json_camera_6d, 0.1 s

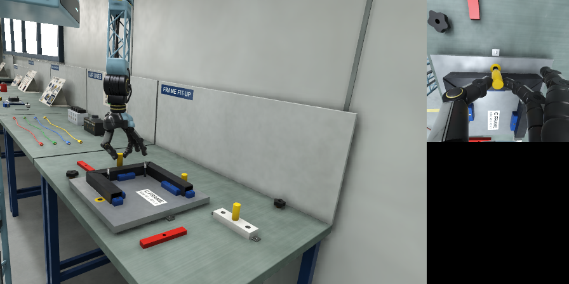R -383 48 1147, -5 96 28, 73 -15 67, 17, tips 0 -22 175, 30 95 176, 0 19 177, -30 95 176. Camera 481, 10 -97 -24
{"arm": {"position": [-0.383, 0.048, 1.147], "rotation": [-0.683, -0.240, 0.690, 0.729, -0.154, 0.667], "gripper": 0.017, "thumb": [0.000, -0.022, 0.175], "index": [0.030, 0.095, 0.176], "middle": [0.000, 0.019, 0.177], "ring": [-0.030, 0.095, 0.176]}}

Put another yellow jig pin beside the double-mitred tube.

{"arm": {"position": [-0.384, 0.059, 1.150], "rotation": [-0.682, -0.240, 0.691, 0.730, -0.152, 0.667], "gripper": 0.003, "thumb": [0.000, -0.001, 0.166], "index": [0.030, 0.095, 0.176], "middle": [0.000, -0.012, 0.162], "ring": [-0.030, 0.096, 0.176]}}
